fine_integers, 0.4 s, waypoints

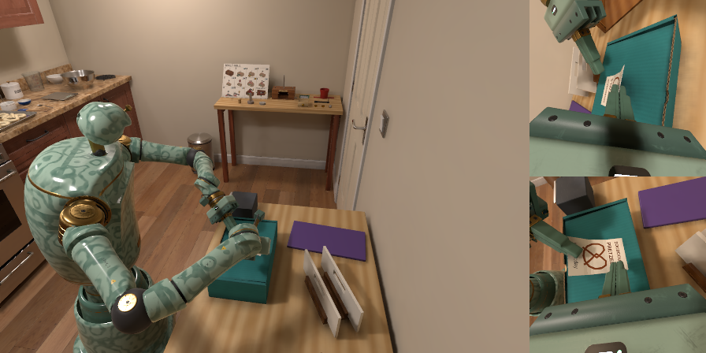R 581 -257 137, 22 63 -74, 94 -35 -1, 0. L 528 -183 137, 38 -75 -55, -63 22 -74, 0. Base. Camera 473 -964 842, 17 83 -53, 98 -20 -1
58057,-25656,13664,-21369,-14791,-8080,0,52798,-18294,13669,12641,-24540,14914,23,0,0,0

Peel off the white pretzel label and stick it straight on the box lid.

58875,-23955,13269,-21414,-14743,-8125,466,52268,-18019,11927,12678,-24633,14832,34,16,-6,-5
